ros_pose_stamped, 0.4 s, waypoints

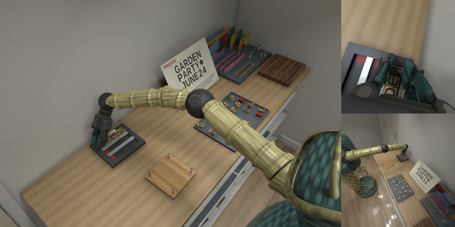R 1007 -23 61, -2 42 -91, 100 3 0, 31. Base. Camera 124 343 1149, 50 -50 -71, -70 -71 1
pose: {position: {x: 1.0072, y: -0.0234, z: 0.0614}, orientation: {x: -0.678, y: -0.702, z: -0.151, w: 0.157}}
gripper: {position: 0.0311}
base: {forward: 0.0000, left: 0.0000, turn_left: 0.000}

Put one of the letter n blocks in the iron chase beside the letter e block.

pose: {position: {x: 1.0070, y: -0.0233, z: 0.0527}, orientation: {x: -0.682, y: -0.699, z: -0.152, w: 0.155}}
gripper: {position: 0.0461}
base: {forward: 0.0002, left: 0.0001, turn_left: 0.000}
